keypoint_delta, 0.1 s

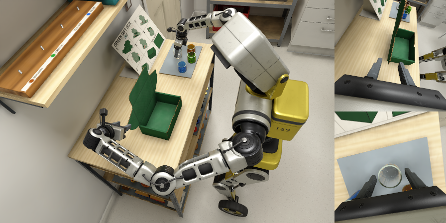R -55 987 1159, -23 97 8, 32 0 95, 78. L -301 810 498, 23 71 67, 95 0 -33, 45. Base. Camera 1892, -11 82 56, 99 13 0

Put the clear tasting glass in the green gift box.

R500507500508501528490501473 L500500500 B500500500
